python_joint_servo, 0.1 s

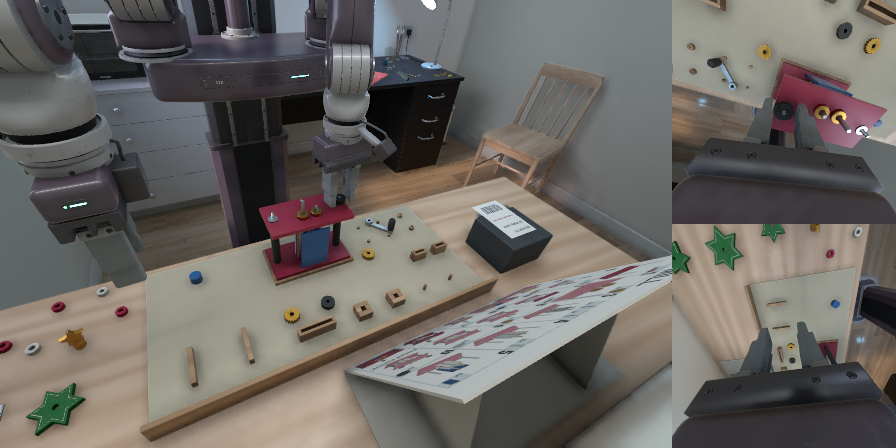R joints 10 33 28 75 0 45 -102, 511 -273 235, 0 0 -100, -100 -2 0, 37. L joints -22 29 36 97 0 18 -151, 390 54 152, 1 0 -100, 12 -99 1, 32. Torso joints 874. Base. Camera 815 -184 497, -67 37 -65, 44 90 5
right.servo_j([0.183, 0.575, 0.484, 1.303, -0.006, 0.777, -1.773])
right.gripper.move(0.037)
left.servo_j([-0.388, 0.499, 0.633, 1.690, 0.005, 0.309, -2.638])
left.gripper.move(0.032)
torso.move(0.874)
base.move(0.000, 0.000, 0.000)

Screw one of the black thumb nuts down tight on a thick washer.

left.servo_j([-0.389, 0.499, 0.632, 1.690, 0.004, 0.311, -2.627])
left.gripper.move(0.039)
